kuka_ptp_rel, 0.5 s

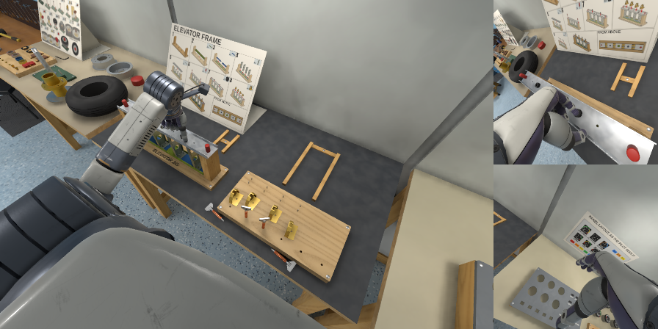R joints 117 89 -67 107 -86 103 -161, 392 -470 556, 0 0 -100, 100 0 0, 96, tips 15 -12 123, 21 106 124, 4 106 125, -13 107 122, -28 104 102. L joints 1 46 16 110 26 -103 55, 432 515 184, -10 -16 -98, -50 -84 19, 17, tips 15 -24 124, 15 -69 126, 7 -44 74, -10 -40 66, -21 -40 59. Torso joints 854. Base. Camera 112 42 699, 51 34 -79, 56 -83 0

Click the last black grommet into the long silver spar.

R: PTP_REL {A1 -0.05, A2 -0.59, A3 -0.06, A4 -0.01, A5 -0.19, A6 0.06, A7 0.46}
L: PTP_REL {A1 -1.37, A2 -1.27, A3 -0.70, A4 -1.88, A5 -1.38, A6 3.28, A7 -0.21}
L: GRIP(17.6)
L: SET_index({index_x -0.7, index_y -1.3, index_z 0.2})
